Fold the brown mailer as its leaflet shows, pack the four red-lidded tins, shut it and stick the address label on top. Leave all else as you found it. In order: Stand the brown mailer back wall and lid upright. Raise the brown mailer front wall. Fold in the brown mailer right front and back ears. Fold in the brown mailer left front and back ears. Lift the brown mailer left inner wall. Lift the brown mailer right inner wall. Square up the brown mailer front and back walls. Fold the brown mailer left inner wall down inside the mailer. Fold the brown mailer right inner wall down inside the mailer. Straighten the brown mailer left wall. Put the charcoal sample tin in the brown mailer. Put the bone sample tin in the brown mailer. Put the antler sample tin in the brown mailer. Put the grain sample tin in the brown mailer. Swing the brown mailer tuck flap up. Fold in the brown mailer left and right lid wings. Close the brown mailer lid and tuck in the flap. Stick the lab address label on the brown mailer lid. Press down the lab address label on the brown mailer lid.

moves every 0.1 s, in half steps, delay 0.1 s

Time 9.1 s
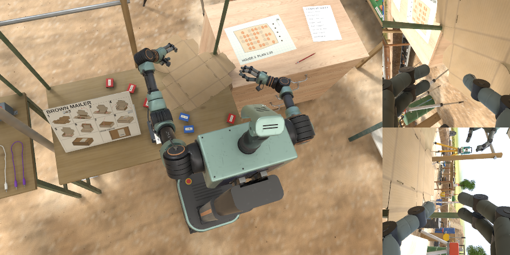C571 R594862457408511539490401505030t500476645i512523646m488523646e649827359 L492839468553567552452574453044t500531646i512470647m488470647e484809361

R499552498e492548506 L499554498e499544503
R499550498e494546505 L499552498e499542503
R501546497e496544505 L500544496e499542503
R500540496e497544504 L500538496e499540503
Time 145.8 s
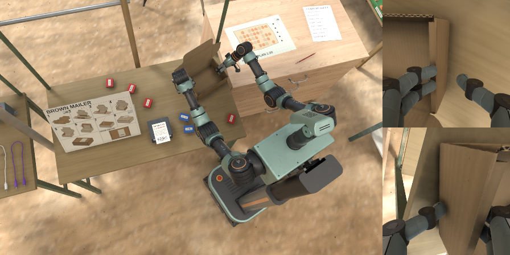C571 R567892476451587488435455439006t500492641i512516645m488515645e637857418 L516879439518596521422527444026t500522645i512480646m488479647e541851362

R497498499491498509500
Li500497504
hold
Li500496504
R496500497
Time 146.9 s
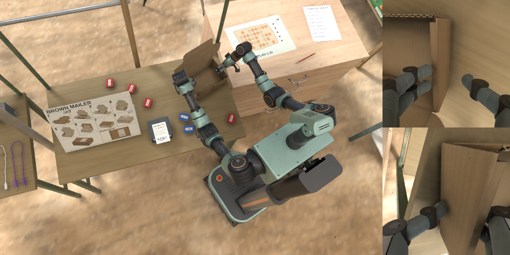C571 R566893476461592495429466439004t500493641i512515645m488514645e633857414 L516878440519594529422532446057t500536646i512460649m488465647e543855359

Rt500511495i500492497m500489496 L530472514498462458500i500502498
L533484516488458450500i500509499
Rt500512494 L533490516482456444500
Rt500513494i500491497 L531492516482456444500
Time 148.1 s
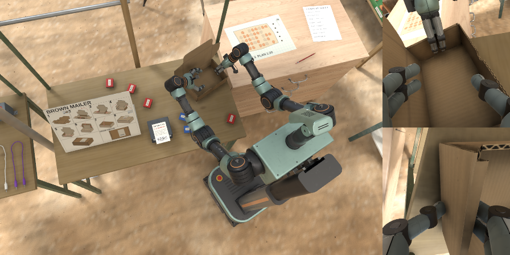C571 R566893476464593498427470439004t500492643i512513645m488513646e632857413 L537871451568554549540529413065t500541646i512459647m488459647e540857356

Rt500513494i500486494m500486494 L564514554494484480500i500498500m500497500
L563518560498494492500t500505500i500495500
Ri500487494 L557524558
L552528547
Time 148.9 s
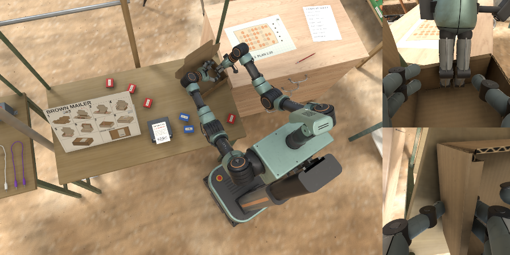C571 R566893476464593498427470439004t500491644i512512645m488513646e632857413 L558880470569547555552520417068t500543645i512458647m488458647e550852365

hold
hold
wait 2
R503494496 L500496496
hold
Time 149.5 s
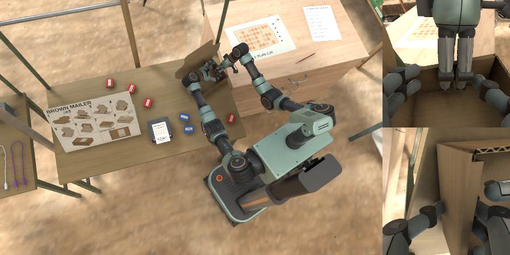C571 R566893476464593498427470439004t500491644i512512645m488513646e632857413 L559881471569547555552521417068t500543645i512458647m488458647e550851365

hold
L500498496
hold
Rt500511495i500490496m500489496 L503498496
Rt500507497i500493497m500492497 L509498500500498500500
Rt500504499i500495498m500494498 L515498503500494500500
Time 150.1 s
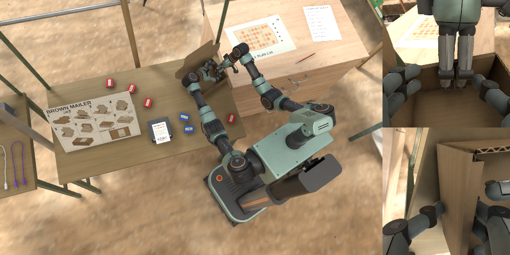C571 R566892476464593498427470439005t500491644i512512645m488513646e632857413 L558881471569547555552521417068t500543645i512458647m488458647e550852365

Rt500502500i500497499m500495499 L519498506500494500500
Rt500501500i500498499m500497499 L518500504500494500500
R501498497t500501500 L512506501
Rt500501500i500498499m500498499 L504514498
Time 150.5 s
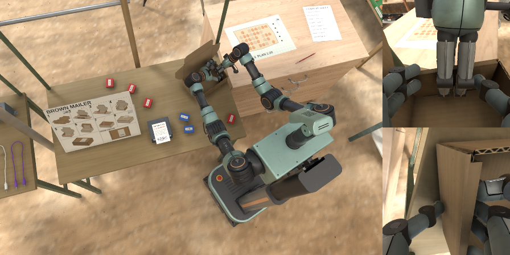C571 R566892476464593498427470439007t500490645i512513645m488514647e632857413 L561882472567547557555520419068t500543645i512458647m488458647e553853365

Rt500501500i500499499m500499499 L498518496
L497520495
Ri500499500 L495524491
L493532490
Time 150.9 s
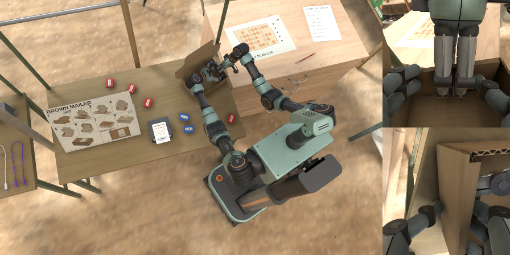C571 R566892475463593498427470439008t500488646i512513645m488514646e632857413 L562884472567546558555522420068t500543645i512458646m488458646e553854364

L490538489
L487544489
L485552488i500502501
Ri500498499m500498500 L482558487i500503501m500502501
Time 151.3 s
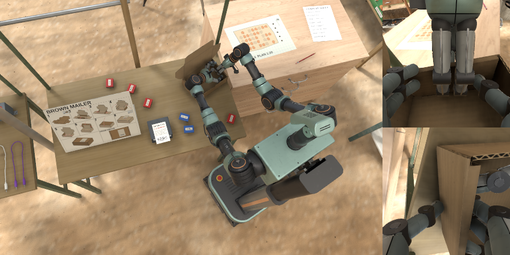C571 R567892475463593498427470439009t500489646i512514646m488514646e632857414 L562884472567544560554526420070t500543645i512456646m488457646e552854364

Rt500502499 L482558487
L483552489i500505501
Rm500497499 L486536491t500501500
L493518495i500507501m500501500
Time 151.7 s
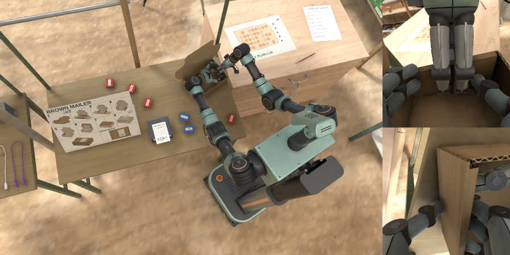C571 R567892475463593498427470439008t500489645i512514646m488514647e632857414 L562885471568543560553528420069t500542645i512455647m488458647e552854364

L500500500t500501500i500508500m500500499
L505484502i500509500
L496476493i500509500
L485468481m500499500
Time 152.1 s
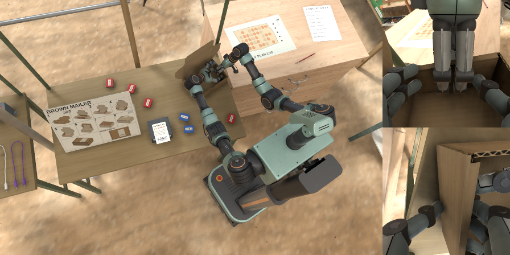C571 R566892476464593497427470439008t500489645i512513645m488514646e632857414 L561884472567546559555523420068t500543645i512457647m488459647e553854364

L470460468i500499500
L459452460i500496500
L453448457
L454450459
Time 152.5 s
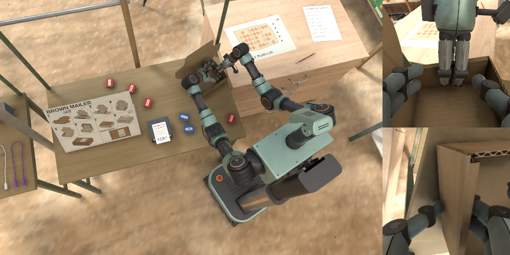C571 R566892476463593498427470439008t500489645i512513645m488514646e632857413 L555877467566547558556521419067t500543645i512461647m488458646e551857361

L470470473
hold
Li500499500
hold
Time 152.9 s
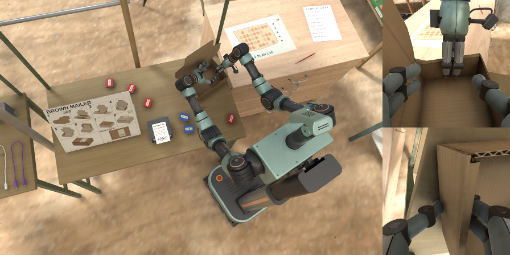C571 R566892476464593498427470439008t500489645i512513645m488514646e632857413 L549870461567547558556520419068t500543645i512459647m488458647e547858359

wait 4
L502498499
hold
hold
hold
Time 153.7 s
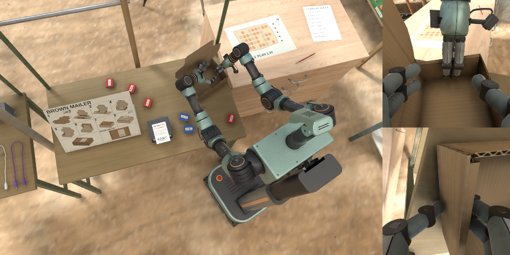C571 R566892476463593498427470439008t500489645i512513645m488514646e632857413 L549870462567547558555520419068t500543645i512458647m488458647e547858359

Rt500501500i500499500m500499500 L489494483508518523500t500492500i500508500m500508500
Rt500501500i500500501m500500501 L476490472515536546500t500488500i500512500m500512500
R499496498500496500500t500498500i500502500m500502500 L468486465520546560500t500488500i500512500m500512500
R498490496500492500500t500497500i500503500m500503500 L470488464517548559500t500488500i500512500m500512500
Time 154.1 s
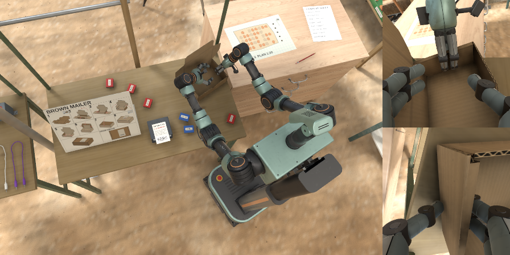C571 R566892476464593497428470438009t500488645i512514646m488515647e632857413 L545869457564559549531539413049t500533646i512468647m488468647e545855361

R498474496t500496499i500504499m500504499 L470486464517548559500t500496499i500503499m500503499
R501456497t500491500i500507500m500506500 L471488466517546559500t500487497i500510498m500510498
R500444500497500499500i500504501m500504500 L471488466518548561500t500498500i500502500m500501500
R502440504495498498500m500503500 L472488463518548561500t500490498i500509499m500508499
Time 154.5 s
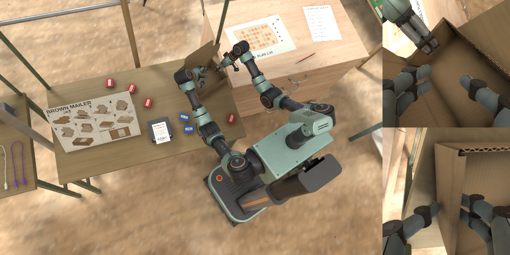C571 R566885475464593496429469436023t500480645i512520646m488520647e631854415 L538868450549578539482553417029t500523644i512476646m488476646e545852363

R505446506493498495500 L472490463517546559500t500502501i500500501m500500501
R509456509492500493500 L472492463517546559500
R513474511492502488500 L467498463516546557500
R515494512493502486500 L462508466514542553500i500498500
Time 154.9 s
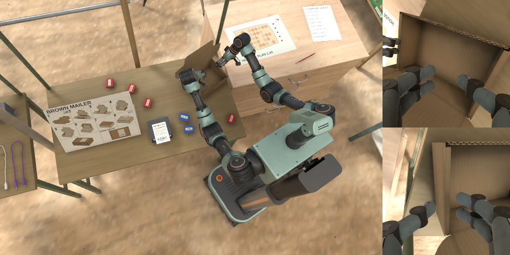C571 R567877477467594491428469438026t500478646i512520646m488521647e629849420 L532867444530588537442547434029t500523645i512477647m488477646e548854362

R513510507496500488500i500501500 L458524475507528539500
R506516503498500492500 L459534485502514521500
R502520499 L465542493498504510500
R498520496500500496500 L476540497
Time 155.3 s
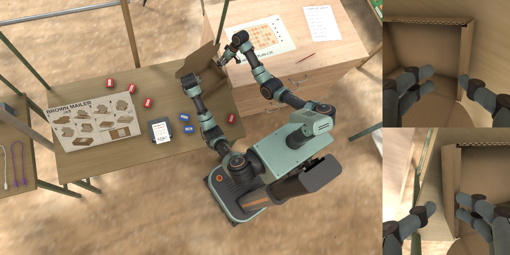C571 R569879479474596488426473439026t500478646i512521646m488521647e628844423 L522873440514592537422533447031t500524645i512476647m488477646e549859358

R500522496 L489536497
R500528496500500496500 L496532497
L500532500
R504522498499500498500i500499502 L499534503
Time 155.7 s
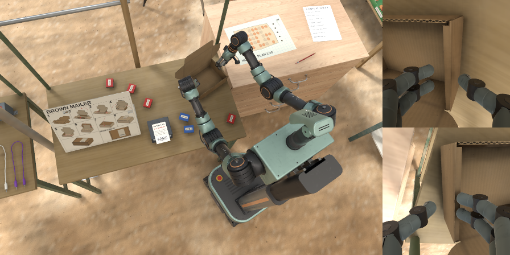C571 R568880478475596488426473439026t500478646i512521645m488521646e628843423 L521879439514592537422533447031t500524645i512476647m488477646e549861356

R506508499502500504500 L499536503
R507490501503500510500i500499503 L501532502
R513474502504500516500 L502518499
R519458506503498523500i500499502
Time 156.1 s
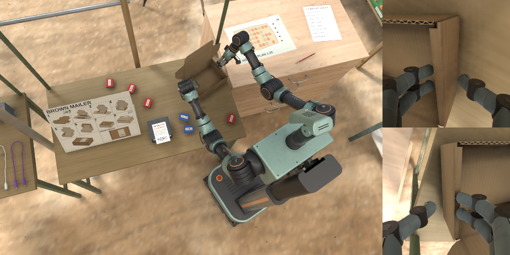C571 R569878479469594489428469438026t500478646i512521647m488521646e630846422 L521887440514592536422533447031t500524645i512476647m488477646e550863354

R531450511500496531500i500500499
R538450516499494537500i500500499
R530468514498496526500 L502498499
hold
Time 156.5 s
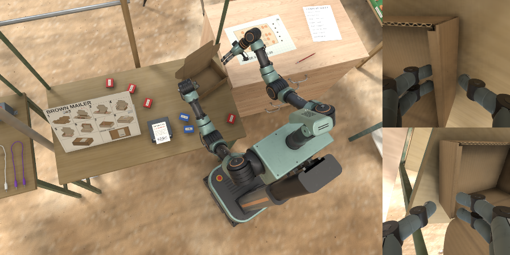C571 R574870482451587488437456436026t500478646i512521647m488521646e638850425 L521887439514592537422533447031t500524645i512476647m488477646e550863354

hold
R498498496
hold
hold
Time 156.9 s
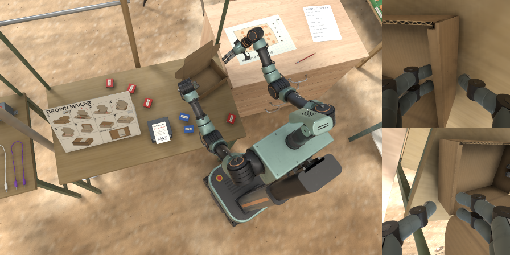C571 R575869482450586487438454436026t500478646i512521647m488521646e641850426 L521887440514592537422533447031t500524645i512476647m488477646e550863354

R550510501501518493500t500492500i500508500m500508500 L501498497t500496500i500505500m500505500
R598522501500534487500t500483500i500517500m500516500 L497498495
R627528497501542484500t500476500i500524500m500523500 Li500505500
R625522494501542484500t500479500i500522500m500522500 Lt500496500i500505500m500505500
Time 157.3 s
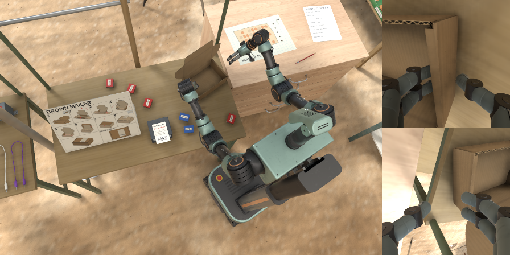C571 R587872483454588494427458446047t500467646i512531647m488531647e647855424 L520887439514592537422533447024t500521645i512480647m488480646e550863354

R625520489500542482500 Li500505500m500505500
R621516485500540482500 Lt500496500i500505500m500505500
R620514478501540481500 Lt500496500i500505500m500505500
R623512472502540478500 L497498499500502500500i500505500m500505500
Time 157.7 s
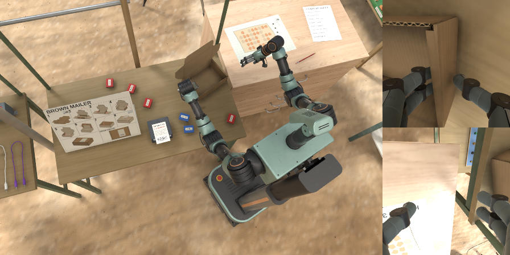C571 R612876481465593507410468470081t500450646i512549647m488549647e667864421 L520887439514592537422533447015t500517645i512485647m488485647e550863354

R621508464504540478500t500499500 L487498498500508500500t500496501i500505500m500505500
R617506460504540478500 L476498497500518500500t500496501i500505500m500505500
R615504452504540478500 L461498495500530500500t500501500i500501500m500501500
R610502447506538477500 L453498495500536500500t500496498i500505498m500504498
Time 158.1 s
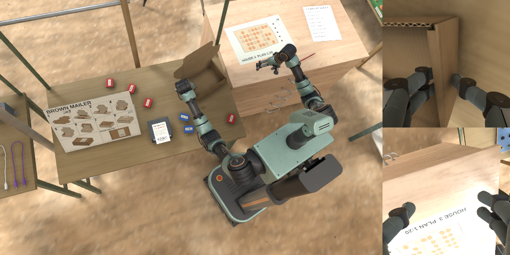C571 R640879473485597519401485500083t500450646i512549647m488549647e697863414 L516887439518592534416533457009t500514646i512488648m488489647e544860355

R606500443505534475500 L448498495500540500500t500491495i500509496m500508496
R600500441505532475500 L446498496500542500500t500487494i500510495m500509496
R566500459503522485500 L450498495500542500500i500509496
L450496495501540502500i500509496
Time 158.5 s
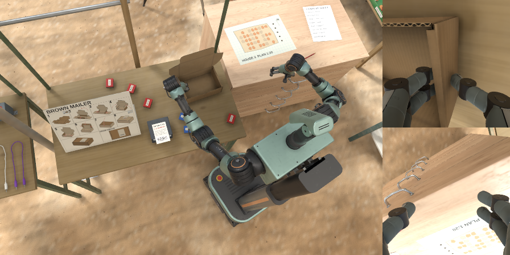C571 R659879462505597524402500521083t500450646i512549647m488549647e721849410 L506887439527592527407533482006t500513645i512490646m488490646e533850358

R504498495 L457496495501534502500m500509496
L465498498500526500500
L480498497500516500500
L494496497
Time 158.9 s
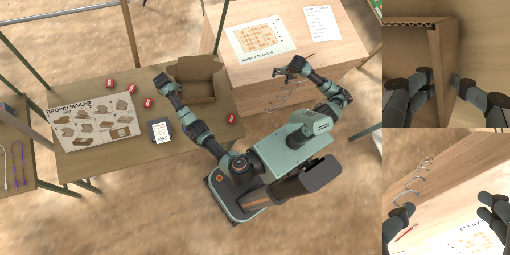C571 R659879462505597524402500522083t500450646i512549647m488549647e722848410 L499887438532592522406533500006t500513645i512490646m488491646e527842360

hold
hold
R514462531506486499500t500496500i500504500m500504500 Lt500491496i500507497m500507497
R527426565512472496500t500493500i500507500m500507500 Lt500496499i500503499m500503499
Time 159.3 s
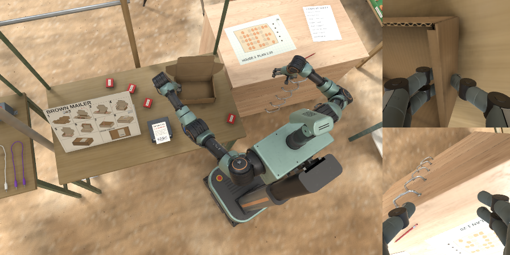C571 R660879462505597524402500521083t500449646i512549647m488549647e722848410 L499886438532592522405532501006t500513645i512490646m488491646e527840361

R535404585516464496500 Lt500501500i500499500m500499500
R533408582515464499500 L501494497t500502500i500498500m500498500
R534404584517462498500 L501476497t500503500i500497500m500497500
R533406580517464498500e522360500 L500454496502500499500t500504500i500496500m500496500
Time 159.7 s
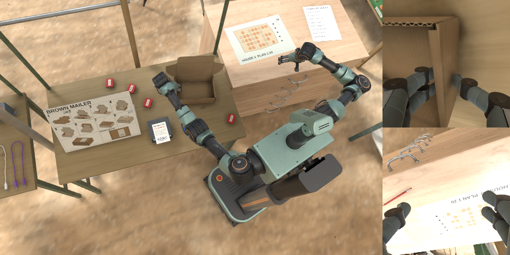C571 R666861480500594534400501497096t500443646i512556647m488556647e731822416 L499886438532592522405532501010t500515645i512488647m488488646e527840361

R534406579517464498500e510384497 L494438485510502493500t500511500i500487500m500487500
R534408579517464498500e504384491 L491434473519500484500t500514500i500483500m500483500
R535408581517464498500 L502434461523490475500
R534408579518464495500 L523436457523480470500
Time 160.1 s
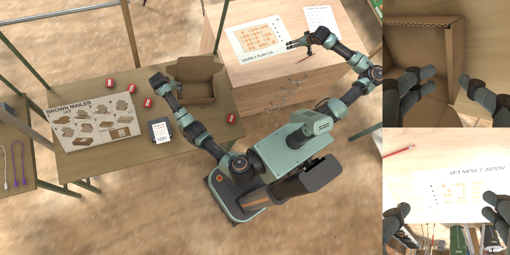C571 R674840500491589544405505469096t500443646i512556647m488556647e734790415 L499872435540586532409541502038t500529645i512473647m488473646e523843355

R531416572516466496500 L549454456516468467500
R529420568514468497500 L569464460511458465500
R529424568512470498500 L583472461507450462500
R532420574515468499500 L593472458507446461500
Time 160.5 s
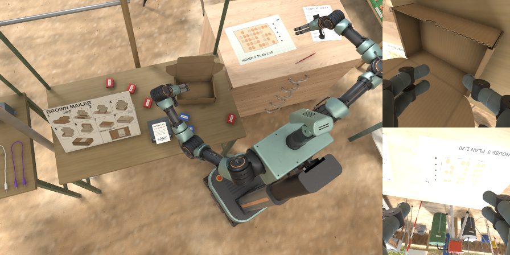C571 R679825513483585549413511451096t500443646i512556647m488556647e729775414 L509864428546574549420558487044t500531645i512470647m488470646e523855344

R524430560514472497500 L597472456507444461500
R513456534 L602470454507440458500
R504484507504494500500 L607468454508440455500
L607466454508440455500
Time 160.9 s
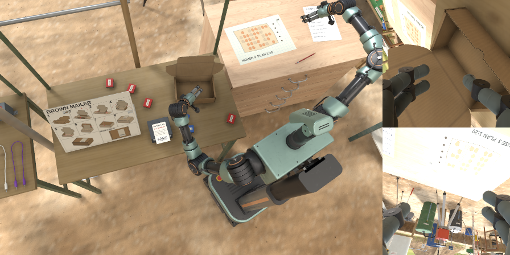C571 R683814524477582552422516440096t500443646i512556647m488556647e720764417 L528858420539560570449577463044t500531645i512470647m488470646e532871325

L588470461508450464500
L547482478505472479500
L512494494
hold
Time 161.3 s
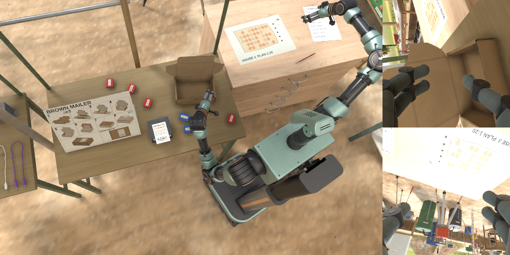C571 R684814524476582552422516440096t500443646i512556647m488556647e720764417 L543853414529549582478587456044t500531645i512470647m488470646e550881315

hold
hold
hold
R503496492 L502496495
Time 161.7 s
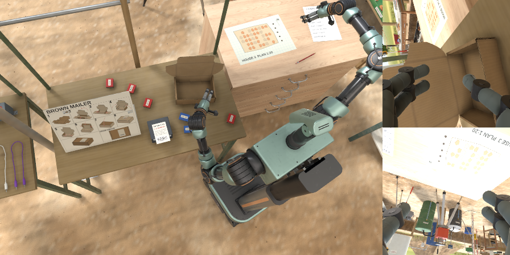C571 R683814524476582552422516440096t500443646i512556647m488556647e720764417 L542854414529549582478587456044t500531645i512470647m488470646e550880315

hold
hold
hold
hold
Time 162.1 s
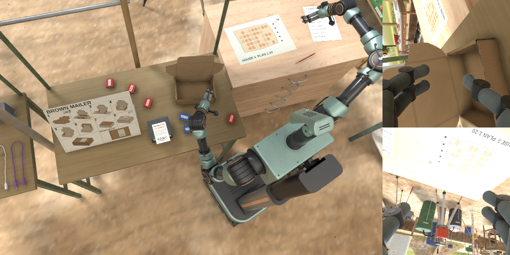C571 R683814523476582552422516440096t500443646i512556647m488556647e721765416 L542854414529549582478587456044t500531645i512470647m488470646e550880315

hold
B500505501
B500513503
B500525505
B499535508
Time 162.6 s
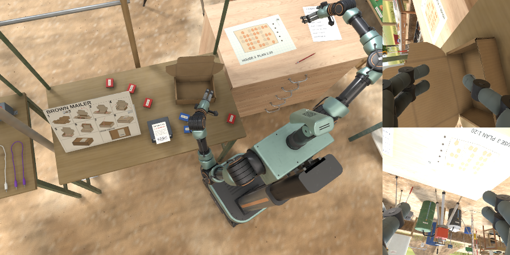C571 R681815523475582552422515439096t500443646i512556647m488556647e716765414 L540853413529550582477587455044t500531645i512470647m488470646e545880312

B499545510
B499553512
B499561513
B498564514
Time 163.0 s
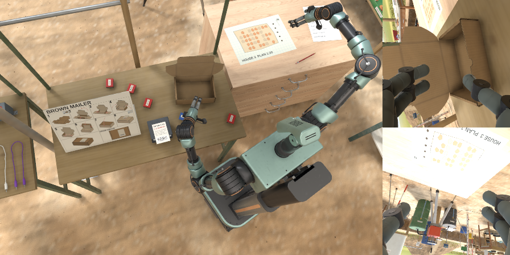C571 R661814514474582552424516437096t500443646i512556647m488556647e702764408 L524854401527550583479587455044t500531645i512470647m488470646e533880301

B498569516
B498571516
B498573516
B498571516
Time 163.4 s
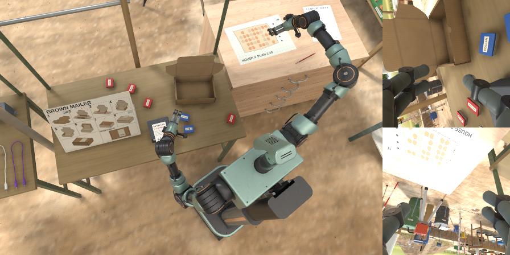C571 R626814498472582550427516434096t500443646i512556647m488556647e668765392 L494854378523549584481587454044t500531645i512470647m488470646e506880277

B498568516
B499564515
B499557513
B499550511
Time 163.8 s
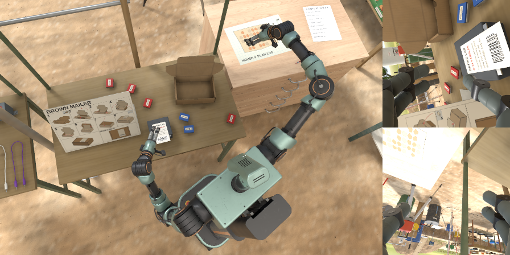C571 R598814483470582549430516431096t500443646i512556647m488556647e649765382 L471854359520549585483587453044t500531645i512470647m488470646e490880262

B499542509
B499533507
B500522505
B500511503
